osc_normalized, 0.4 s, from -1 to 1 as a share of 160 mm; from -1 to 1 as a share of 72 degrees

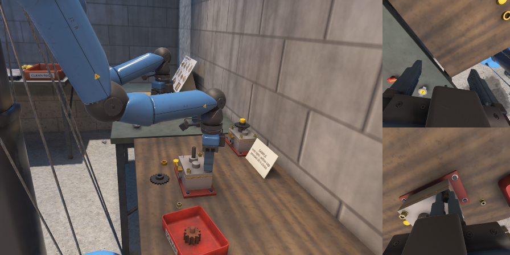R 498 -52 91, 0 0 -100, -26 -97 0, 12. L 395 347 171, 0 0 -100, -70 -71 0, 94. Base. Camera 257 -781 517, 22 91 -36, 97 -22 4

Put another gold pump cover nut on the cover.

[0.000, 0.000, -0.002, 0.000, -0.001, -0.694, 1.00, 0.000, 0.000, 0.000, 0.000, 0.000, 0.000, -1.00, 0.000, 0.000, 0.000]
